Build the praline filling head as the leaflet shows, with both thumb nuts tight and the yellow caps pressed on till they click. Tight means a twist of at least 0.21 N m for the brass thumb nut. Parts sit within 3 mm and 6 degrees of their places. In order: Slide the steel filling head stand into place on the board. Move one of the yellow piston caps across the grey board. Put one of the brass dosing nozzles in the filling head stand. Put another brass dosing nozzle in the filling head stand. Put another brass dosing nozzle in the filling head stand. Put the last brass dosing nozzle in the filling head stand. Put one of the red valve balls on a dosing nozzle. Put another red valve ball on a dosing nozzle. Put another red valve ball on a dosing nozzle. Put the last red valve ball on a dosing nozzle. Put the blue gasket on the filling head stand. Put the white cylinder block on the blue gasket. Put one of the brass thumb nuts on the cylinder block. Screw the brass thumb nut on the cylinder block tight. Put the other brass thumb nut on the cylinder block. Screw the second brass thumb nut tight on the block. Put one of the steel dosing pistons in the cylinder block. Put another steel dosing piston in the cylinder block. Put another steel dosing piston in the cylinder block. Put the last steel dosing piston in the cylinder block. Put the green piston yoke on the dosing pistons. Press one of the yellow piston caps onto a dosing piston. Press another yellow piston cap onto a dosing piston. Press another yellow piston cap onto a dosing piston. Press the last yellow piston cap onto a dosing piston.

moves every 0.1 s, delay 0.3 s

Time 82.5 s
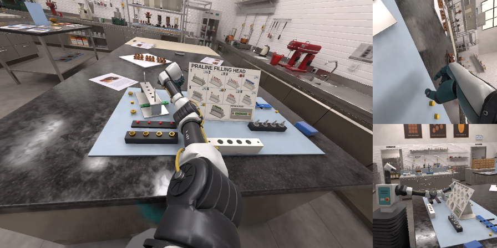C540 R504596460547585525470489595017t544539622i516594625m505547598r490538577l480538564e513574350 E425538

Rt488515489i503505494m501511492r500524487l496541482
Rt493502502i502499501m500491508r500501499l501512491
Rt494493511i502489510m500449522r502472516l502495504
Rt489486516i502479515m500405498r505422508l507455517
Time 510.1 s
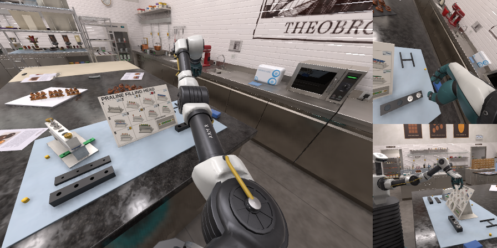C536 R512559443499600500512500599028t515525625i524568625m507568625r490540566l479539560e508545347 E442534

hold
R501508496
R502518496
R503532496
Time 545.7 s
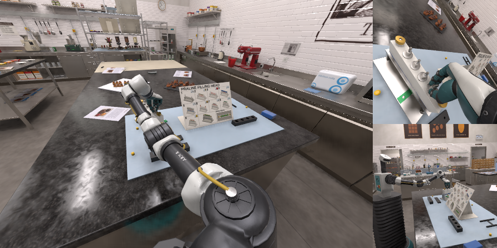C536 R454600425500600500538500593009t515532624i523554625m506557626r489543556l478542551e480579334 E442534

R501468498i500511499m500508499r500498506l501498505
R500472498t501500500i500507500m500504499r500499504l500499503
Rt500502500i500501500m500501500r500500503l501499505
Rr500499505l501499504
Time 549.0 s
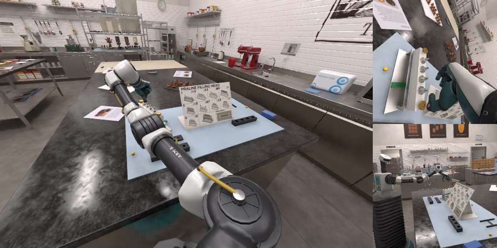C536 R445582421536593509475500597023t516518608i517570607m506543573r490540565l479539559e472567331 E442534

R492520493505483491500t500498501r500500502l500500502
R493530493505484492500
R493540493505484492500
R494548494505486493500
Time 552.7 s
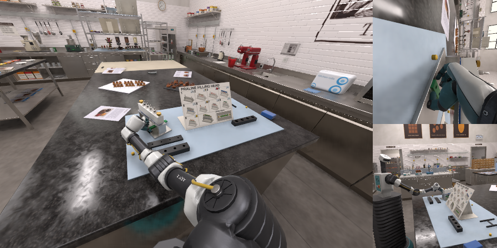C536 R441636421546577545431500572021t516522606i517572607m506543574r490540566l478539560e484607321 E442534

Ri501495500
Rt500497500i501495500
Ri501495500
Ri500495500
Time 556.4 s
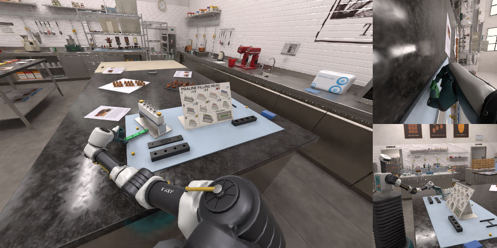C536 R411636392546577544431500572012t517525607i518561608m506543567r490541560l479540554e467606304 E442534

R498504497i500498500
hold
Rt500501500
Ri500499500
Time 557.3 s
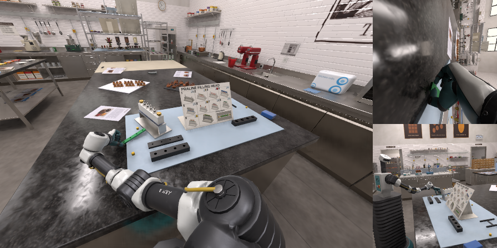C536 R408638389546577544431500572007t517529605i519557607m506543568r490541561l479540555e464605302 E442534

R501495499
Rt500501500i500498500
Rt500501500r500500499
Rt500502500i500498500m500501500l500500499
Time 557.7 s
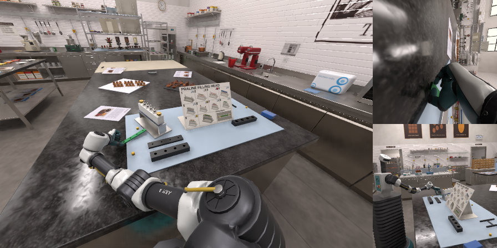C536 R408638389546577544431500572004t517531605i519555607m506543568r490541561l479540555e464605302 E442534

Ri500498500m500501499
Rt500502499i500497499
Rt500503499m500500499r499501499
Ri500497499m500500499r499501498l500501499
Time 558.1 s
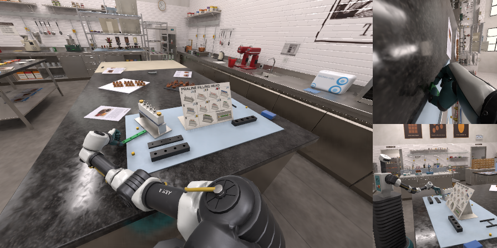C536 R408637389546577544431500572001t517533606i519553607m506544568r490541560l478540554e465605302 E442534

Rt500502500i500498500m500500498
R501499498t500502500i500498500l500501499
Rt500502500i500498500r500500499
Rt500503500i500497500l501500499
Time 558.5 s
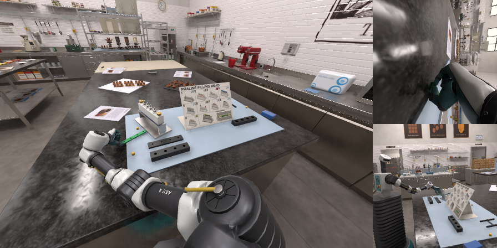C536 R408637389546577544431500572000t518535605i519551606m506544566r490542559l478540554e464605302 E442534

hold
Rt500501500i500499500
R501497499t500502500m500500501r500500501l500499501
R501495499m500500502r500500502l500499502
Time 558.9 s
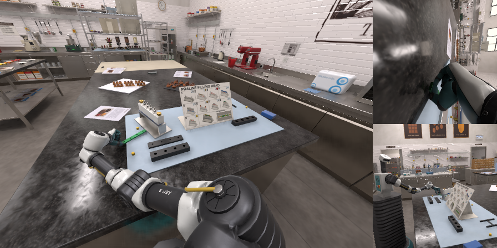C536 R408638389546577544431500572000t517537605i520549606m506544565r490542558l478541552e465605302 E442534

R501494499m500500503r500499502
R500493499i500499500
R500491499t500497502i499505501m500500502r500500502l501500502
R500487499t500492499i498515501m500501503r500498503l500500503
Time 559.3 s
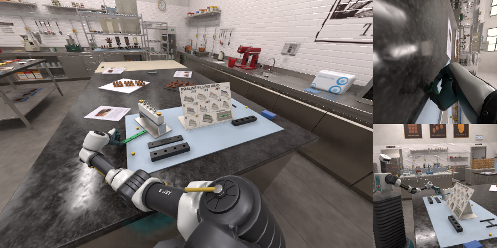C536 R408637389546577544431500572000t517537606i520549607m506544566r490542559l478540554e465605302 E442534

R502482500498500502500t499486500i497520500m500501504r500498504l500500503
R505477503496500505500i498517500m500501504r500498503l500500503
R510479507492500509500t500491502r500500502
R513486510488500512500t500496500m500499503r500501502
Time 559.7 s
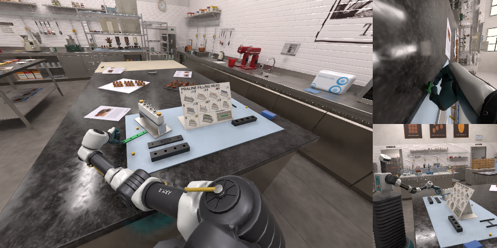C536 R408634389546577544431500572005t517532606i518560608m506544569r490540562l478540556e464605302 E442534

R514492512486500514500l501499501
R514495512486500515500
R514496512486499514500
R514496512486499514500
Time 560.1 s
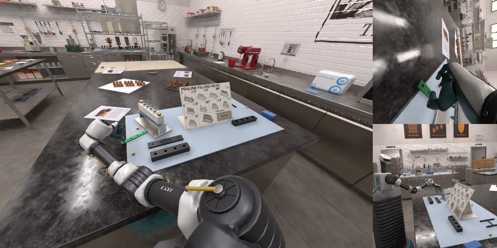C536 R411628392535587534431500572022t517522607i517572608m506544574r490540565l478540559e468605308 E442534

R514496512486500514500
R513498510488500513500
R511499509490500511500
R509501507491500509500
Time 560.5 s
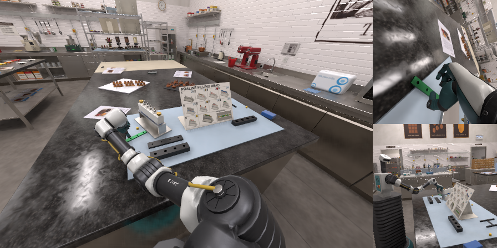C536 R416627397517597516430500571022t517521606i517573608m506544574r490540566l479539559e476604317 E442534

R506504504494500507500
R504506502496500504500
R502505500
hold
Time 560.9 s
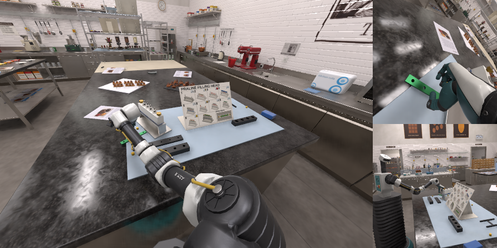C536 R419628400503600502430500572022t517521606i517573608m506544574r490540566l479539559e483604323 E442534

hold
hold
R503509500500499500500
R505520502500497501500
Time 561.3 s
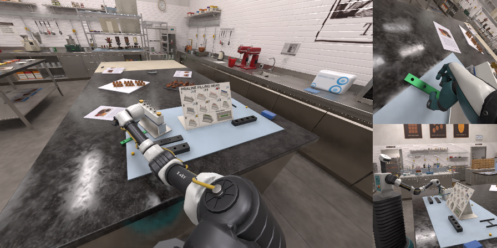C536 R420630401500600500430500572022t517521606i517573608m506544574r490540566l479539559e484604323 E442534

R505525502
R503519500
R501512498501500500500
R500505498
hold
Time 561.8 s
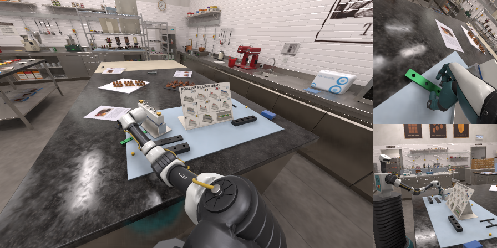C536 R421637402500600500428500570022t517521606i517573608m506544574r490540566l479539559e486606323 E442534

hold
hold
Rt501505500i501496500
hold
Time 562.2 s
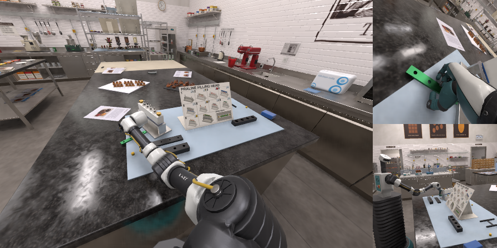C536 R421640402499600501428499570022t517521606i517572607m506544574r490540566l479539559e486607323 E442534

Ri500495500
Ri500496500
Ri500496501
Rt500503501i500496501
Rt500503500i500496500
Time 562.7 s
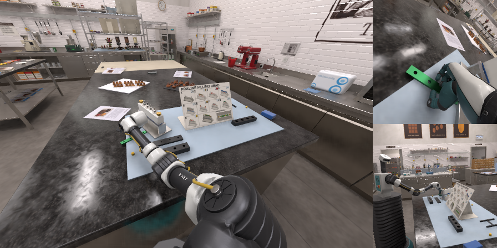C536 R421640402499600501428499570016t517525606i517568607m506544574r490540566l479539559e486607323 E442534

Rt500498500i501495500
Rt500498500i501495500
Rt500502499i500499499m500500499
Rt500506499i500498499m500500497r500500497l500500498
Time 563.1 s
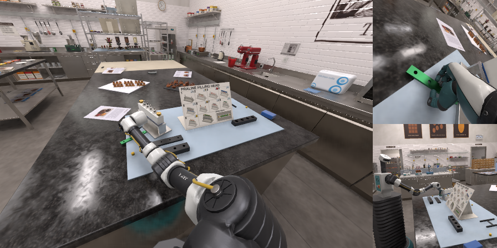C536 R421640402499600501428499570012t517527606i518564608m506544574r490540566l479539559e486607323 E442534

hold
Ri501497499m500500497r500500497l501500497
Rm500500497r500500497
Rm500500497l501501498
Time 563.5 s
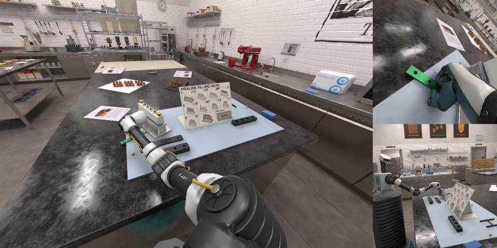C536 R421640402499600501428499570011t517528606i518563607m507544572r490540564l479539558e486607323 E442534

Ri500496499m500500497r500500497l500500498
hold
Rm500500497r500501498l500500498
R500498499
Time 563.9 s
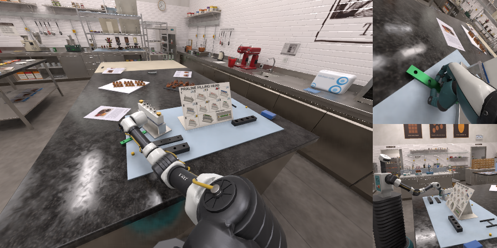C536 R421640402499600501428499570010t517529606i518564608m507544569r490540561l479540556e486607323 E442534

R500492499
R500484498m500501499r500501499l500501499
R501475498
R501473498
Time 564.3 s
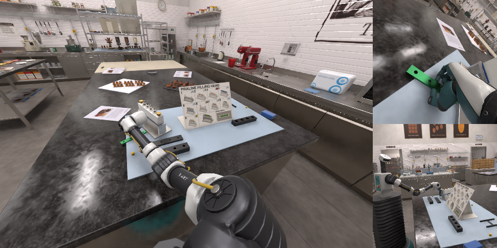C536 R421640402500600500428500570010t517529607i518564608m507544565r490541559l479540553e486607323 E442534

R501477499501500501500i501495498r499501499
R500484499
hold
hold
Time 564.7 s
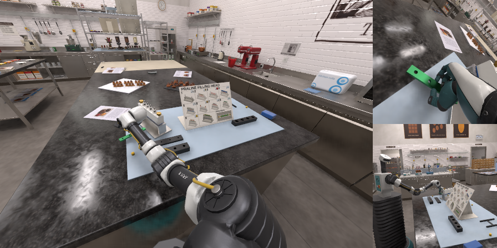C536 R421632401499600500428499570010t517529607i518564608m507545565r490541558l478541552e486605323 E442534

hold
hold
B500500501
B500496509
B500489525
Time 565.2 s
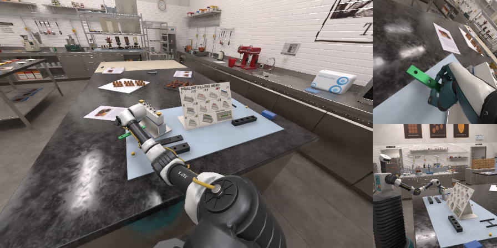C536 R421630402499600501428499570010t517529607i518564608m507545565r490542557l478541552e486605324 E442534

B500481543
B501476557
B501472566
B501470569
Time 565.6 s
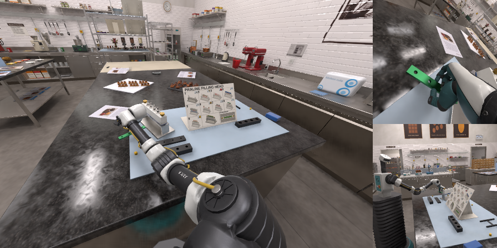C536 R421630402499600501428498570010t517529607i518564608m507545565r490542557l478541552e487605325 E442534

B501471568
B501475559
B501481546
B500488528
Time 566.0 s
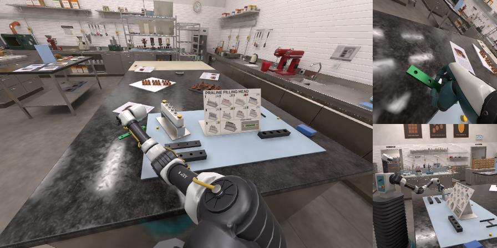C536 R421630402499600501428499570010t517529607i518564608m507545565r490542557l478541552e485604324 E442534

hold
hold
hold
hold
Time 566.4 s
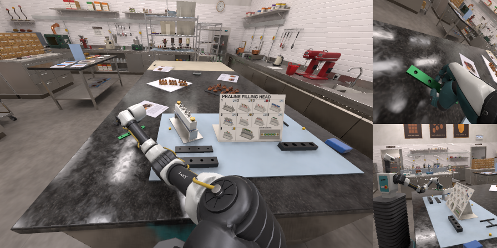C536 R421630401499600501428499570010t517529607i518564608m507545565r490542557l478541552e486605323 E442534

hold
hold
hold
hold
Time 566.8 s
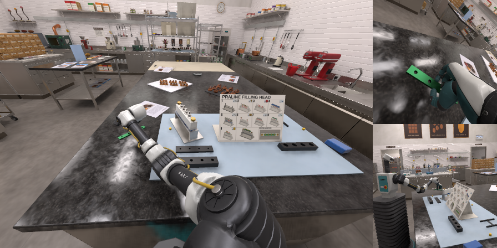C536 R421630402499600501428499570010t517529607i518564608m507545565r490542557l478541552e486605324 E442534

hold
hold
R505492500500503500500
R510485502500507500500
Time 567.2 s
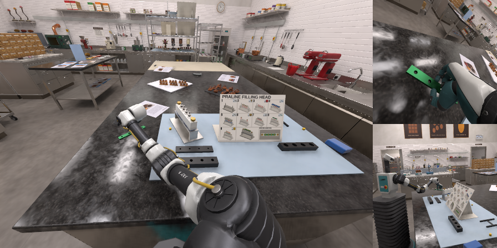C536 R421630402499600501428498570010t517529607i518564608m507545565r490542557l478541552e486605324 E442534

R517480505500511500500
R522480505500514500500
R527479507500518500500
R529479508500520500500
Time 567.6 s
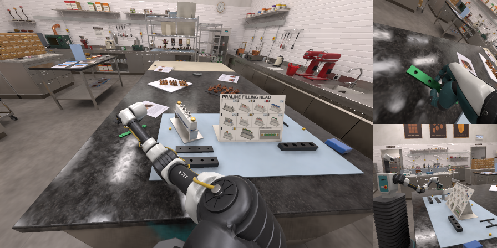C536 R424627403499600501433498574010t517529607i518564608m507545565r490542557l478541552e487605324 E442534

R530479508500520500500
R530480508500520499500
R530480508500520499500
R529481509500520500500
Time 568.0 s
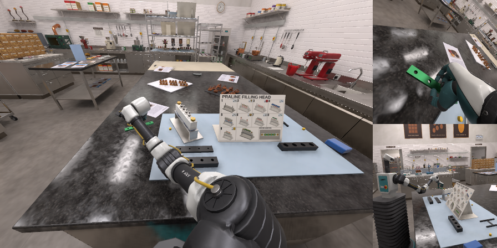C536 R436618406499600501456498590010t517529607i518564608m507545565r490542557l478541552e491605327 E442534

R530482509500520500500
R530482508500521500500
R530482508499520499500
R530482508500520499500
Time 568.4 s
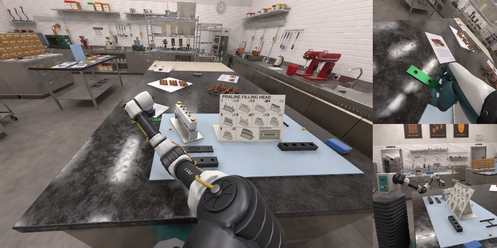C536 R447612411499600501483499598010t517529607i518564608m507545565r490542557l478541552e494603330 E442534

R530483508500520499500
R530484508500521500500
R530484509500521500500
R530484508500520500500
